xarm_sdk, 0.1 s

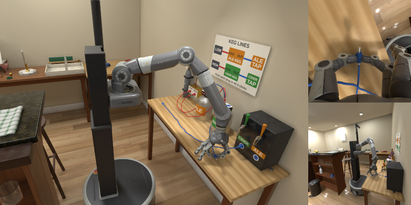R 542 -402 789, -11 -19 -98, -92 39 3, 8, tips 0 -18 156, 30 94 176, 0 13 159, -30 108 169. Base. Camera -102 -1112 1610, 28 84 -47, 95 -30 4
arm.set_servo_cartesian([541.6, -402.1, 789.3, 178.4, -12.7, -112.9])
arm.set_gripper_position(43)
arm.move_thumb(0.0, -18.0, 156.1)
arm.move_index(30.3, 94.4, 176.2)
arm.move_middle(0.0, 13.0, 158.8)
arm.move_ring(-30.3, 108.3, 169.4)
base.move(0.0, 0.0, 0.0)

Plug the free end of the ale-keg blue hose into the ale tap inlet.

arm.set_servo_cartesian([537.2, -405.9, 795.4, 179.7, -14.2, -106.0])
arm.set_gripper_position(0)
arm.move_thumb(0.0, -7.1, 150.6)
arm.move_index(30.3, 88.0, 178.4)
arm.move_middle(0.0, -7.6, 146.8)
arm.move_ring(-30.3, 100.4, 174.3)
